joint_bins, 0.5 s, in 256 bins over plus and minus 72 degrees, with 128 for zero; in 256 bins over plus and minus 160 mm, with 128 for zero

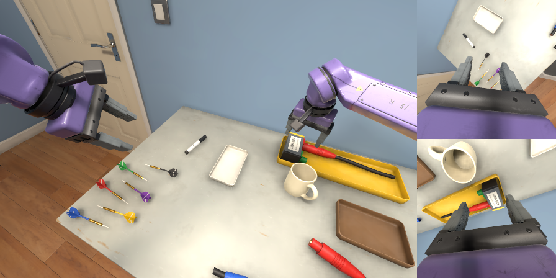R joints 127 53 66 93 61 109 -137, 599 -316 190, 22 -16 -96, 66 75 2, 82. L joints 158 63 60 118 102 81 -67, 475 165 321, 39 -43 -81, -90 0 -43, 60. Torso joints 576. Base. Camera 177 -1 562, 74 -2 -67, -3 -100 0

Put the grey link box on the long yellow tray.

128 127 128 127 128 128 128 223 128 128 128 128 128 128 128 163 128 128 128 128
